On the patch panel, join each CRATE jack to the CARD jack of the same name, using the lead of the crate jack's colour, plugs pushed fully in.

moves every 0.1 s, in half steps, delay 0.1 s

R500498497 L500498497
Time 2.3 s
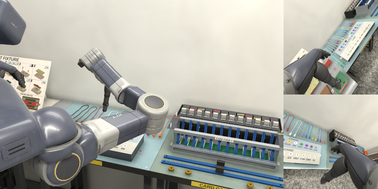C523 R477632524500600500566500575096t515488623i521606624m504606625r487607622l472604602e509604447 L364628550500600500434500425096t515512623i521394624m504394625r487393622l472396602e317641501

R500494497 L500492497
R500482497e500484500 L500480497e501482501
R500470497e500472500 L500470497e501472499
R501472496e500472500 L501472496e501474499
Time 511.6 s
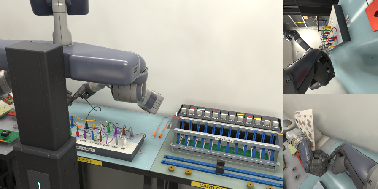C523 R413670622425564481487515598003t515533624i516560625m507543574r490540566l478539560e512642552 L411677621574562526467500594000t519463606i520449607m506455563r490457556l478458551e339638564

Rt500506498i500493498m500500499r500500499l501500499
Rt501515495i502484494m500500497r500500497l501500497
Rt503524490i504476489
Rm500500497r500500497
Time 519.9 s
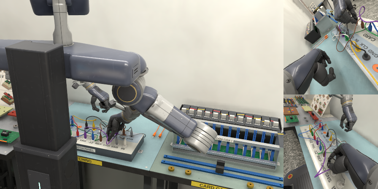C523 R467684549461590480464505593000t514538623i517557625m507545563r490543556l478542551e553643481 L450683607501600500405501531005t517467606i518438608m506457574r490460566l479461559e356621588

hold
R500508497t505532484i505468482
R500514497t506533484i506467481
R500516500t506533483
R500518500i506466481
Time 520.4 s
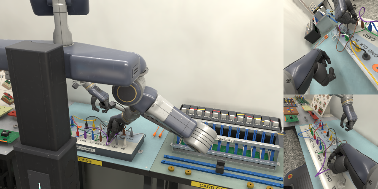C523 R466685549461590480464505593000t514538623i517557625m507545563r490543556l478542551e553643480 L450683607501600500405501531005t517467606i518438608m506457574r490460566l479461559e356621588

R501520499
R501520499
R499516499
R500518497
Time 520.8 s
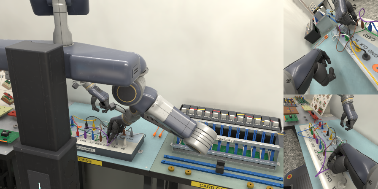C523 R467686549461590480464505593000t515537623i517556625m507545563r490543556l478542551e553644480 L450683607501600500405501531005t517467606i518438608m506457574r490460566l479461559e356621588

R500520497
hold
hold
R500510497499500499500t505534483
R501502499500500500500t503525489i504476488m500500502r500499502l500499501
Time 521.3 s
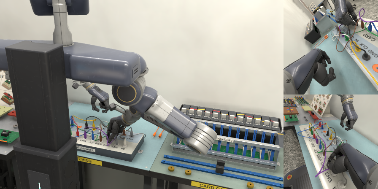C523 R467687549460590481464504593000t515537623i517556625m507545563r490543556l478542551e553644480 L450683607501600500405501531005t517467606i518438608m506457574r490460566l479461559e356621588

R499502499t502506497i501495497m500497505r500498507l501498506
R499502499t501493501i499508501m500499507r500498506l501498505
Rt501491501i498511501m500499509l501499507
Rt501491501i498511501r500500502 L499498499
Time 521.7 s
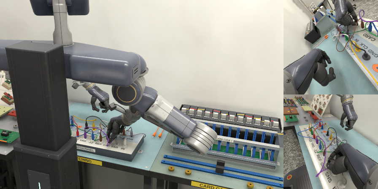C523 R467687549460590481464504593003t515534623i517559625m507543569r490540562l478539556e553644480 L450683607501600500405501531005t517467606i518438608m506457574r490460566l479461559e356621588

Ri499506500r500500502
Rt500499500i500501500 L503498497
Ri500499500r500500502 L517500492
R501496499r500500502 L537502486501498501500
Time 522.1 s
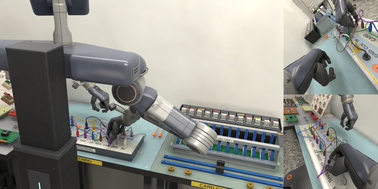C523 R467687549461590481464504593014t516527624i515567625m507544574r490540564l479539559e553644480 L451683607501600500405501531005t517467606i518438608m506457574r490460566l479461559e356621588

R504484499 L561502479e547494524
R510466499 L581502473e564492530
R521446501 L591502469500498500500e573496529
R533434504 L595502468e581498524
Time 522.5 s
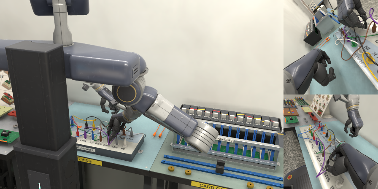C523 R468682549460590481464504593013t515528624i515566625m507544574r490540565l479539559e554642480 L465684603500600500405500530005t517467606i518438608m506457574r490460566l479461559e366620593

R545426506501500499500 L595504468501498499500e585498520
R558426507 L595506468501498499500e588500514
R573440512501504496500 L592508468500498500500e589504507
R585456514503506494500 L592510468500498500500e591506500
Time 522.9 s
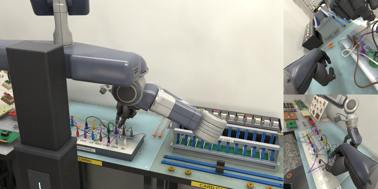C523 R480666551461590482464504593012t515528624i515566625m507544574r490540566l479539559e559631478 L486685596499600500404500529005t517467606i518438608m506457574r490460566l479461559e384619597

R592470516504506493500 L593514469501498499500e591504495
R593478517504506490500 L592516471501496499500e592506488
R595480519504506490500 L586516471e588510481
R593480517503506492500 L581514473e581510476
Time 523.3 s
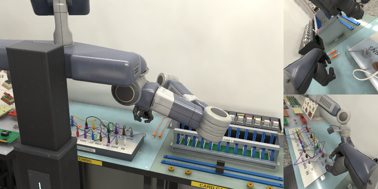C523 R500660555466593486469503595012t515528624i515566625m507544574r490540566l479539559e560623469 L507689590499600500404499527005t517467606i518438608m506457574r490460566l479461559e405620596

R593480517503508492500 L561510479e565510478
R593480517504508490500 L541504485e544508482
R592480516504506490500 L518502493e518502490
R592480516504506490500 L503500497501498499500
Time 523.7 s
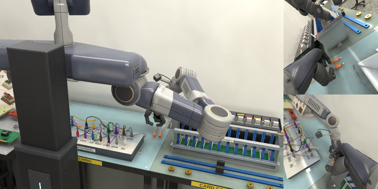C523 R522655559472595491475502597012t515528624i515566625m507544574r490540566l479539559e559620464 L520691585499600500404499527005t517467606i518438608m506457574r490460566l479461559e419622591

R593480517504506490500
R590480517504506490500
R585482517504506490500
R576484514503506492500e508484511
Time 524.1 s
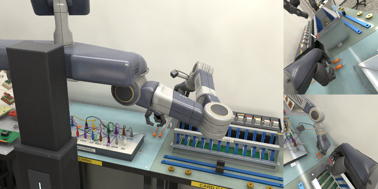C523 R543651563478597495479500598012t515528624i515566625m507544574r490540566l479539559e560618465 L520691586499600500403499526005t517467606i518438608m506457574r490460566l479461559e420621591

R561486510503506492500
R544488507501504493500
R523492503
R506496500
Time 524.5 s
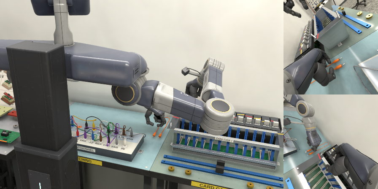C523 R556649566483598497482500598012t515528624i515566625m507544574r490540566l479539559e561616467 L520691586500600500403499526005t517467606i518438608m506457574r490460566l479461559e420621591

hold
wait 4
R496500499
hold
hold
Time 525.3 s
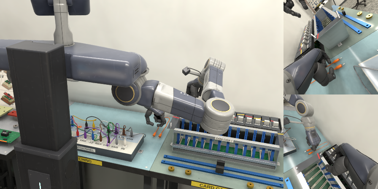C523 R556649566483598497482500598012t515528624i515566625m507544574r490540566l479539559e561615467 L520691586500600500403499526005t517467606i518438608m506457574r490460566l479461559e420621591

hold
L493506487497502494500
L492516475497504489500
L487528465497506486500
L486534460497506486500
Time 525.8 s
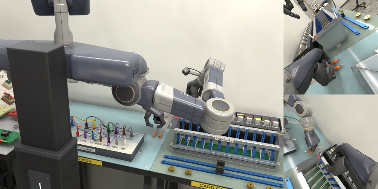C523 R556649566483598497482500598012t515528624i515566625m507544574r490540566l479539559e561615467 L519693583504600499404504527005t517467606i518438608m506457574r490460566l479461559e417624591

L490536470496502490500
L496534487
L497524497e504512493
L497514497
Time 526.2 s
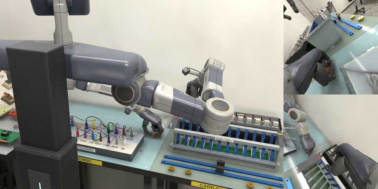C523 R556649566483598497482500598012t515528624i515566625m507544574r490540566l479539559e561615467 L518700577511599497405511529005t517467606i518438608m506457574r490460566l479461559e414632590

L497504500
hold
Li499500500
L499500499
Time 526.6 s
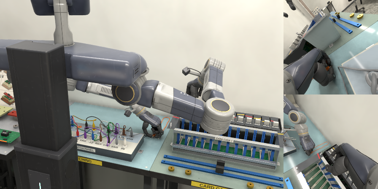C523 R556649566483598497482500598012t515528624i515566625m507544574r490540566l479539559e561615467 L518702577510599496405511529005t517467606i518438608m506457574r490460566l479461559e414632589

hold
hold
hold
hold
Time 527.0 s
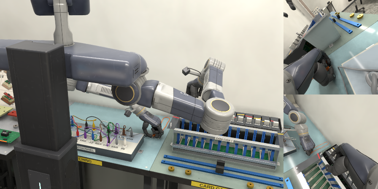C523 R556649566483598497482500598012t515528624i515566625m507544574r490540566l479539559e561615467 L518702577511599496405511529005t517467606i518439608m506457574r490460566l479461559e414633589

hold
Li500500501
hold
hold
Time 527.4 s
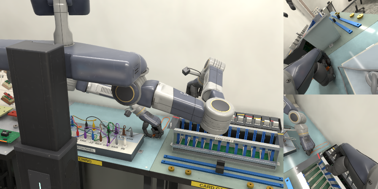C523 R556649566483598497482500598012t515528624i515566625m507544574r490540566l479539559e561615467 L518703577511599496405511529005t517467606i518438608m506457574r490460566l479461559e414633589

L497500500
hold
Lt500495501i500505500
hold
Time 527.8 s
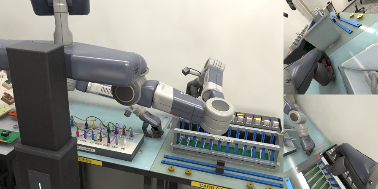C523 R556649566483598497482500598012t515528624i515566625m507544574r490540566l479539559e561615467 L518702577511599496405511529005t517467606i518438608m506457574r490460566l479461559e414633589

Lt500496500i501506499
Li501506500
hold
Lt500499500i500505500
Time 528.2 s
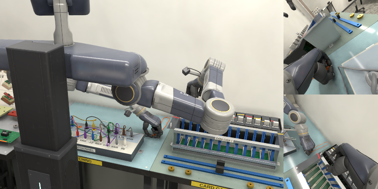C523 R556649566483598497482500598012t515528624i515566625m507544574r490540566l479539559e561615467 L518702577511599496405511529000t518463606i519444608m506457574r490460566l479461559e414633589

Lt500498500i500501500
Lt500501499i500501499
Lt501498498i501503498m500500499r500500498l500500499
Lm500500497r500500497l500500497
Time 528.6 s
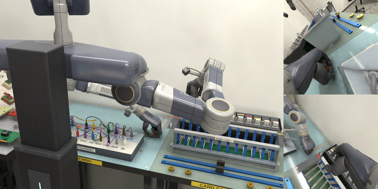C523 R556649566483598497482500598012t515528624i515566625m507544574r490540566l479539559e561615467 L518702577511599496405511529000t517463607i519447608m506457574r490460566l479461559e414633589

Lt501497498i501504498
Lt500497499m500500497r500500497
Li500502499m500500497r500500497l500499498
L497500497t500498500i500501500m500500497l500499498
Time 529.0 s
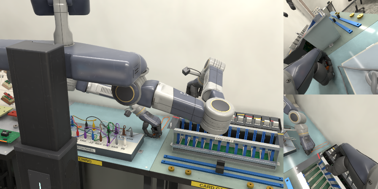C523 R556649566483598497482500598012t515528624i515566625m507544574r490540566l479539559e561615467 L518703577510599497405511529000t518463605i520449607m506457571r490460563l479460556e414633589

Lr500499498
L497500500
Li500502499
hold
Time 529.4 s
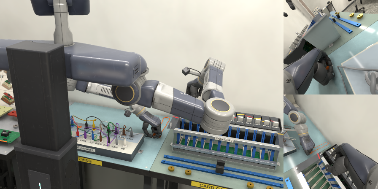C523 R556649566483598497482500598012t515528624i515566625m507544574r490540566l479539559e561615467 L518703577510599497405511529000t518462606i520448608m506457568r490459560l478459554e414633589

L499500499t500498499i500503499
Li500503498m500499499
Lt500497498m500499498r500499499l500500499
Lt500496498i501504498
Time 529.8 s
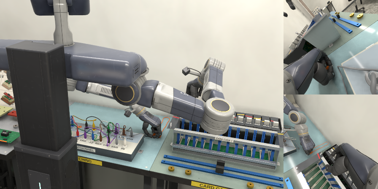C523 R556649566483598497482500598012t515528624i515566625m507544574r490540566l479539559e561615467 L518703577510599497405511529000t518462606i519448608m507456568r490459560l478459554e414633589

hold
hold
Lr500500499
hold
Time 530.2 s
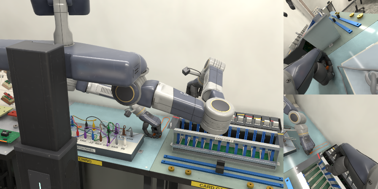C523 R556649566483598497482500598012t515528624i515566625m507544574r490540566l479539559e561615467 L518703577510599497405511529000t518462606i520449608m507456566r490458559l478459554e414633589

Lt500497499i500503499
hold
L497494500501502499500m500500499l501500499
L497476500503504500500i501503498
L496460501506506500500
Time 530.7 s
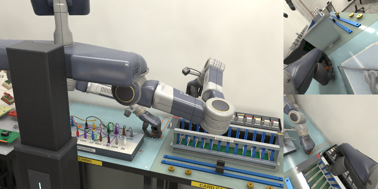C523 R556649566483598497482500598012t515528624i515566625m507544574r490540566l479539559e561615467 L518703577511599497405511530000t517462606i519449608m507456566r490458558l478459553e414633589

L490454504514516500500
L484460507520524500500
L486464511521526499500
L486466511523528497500e494472511
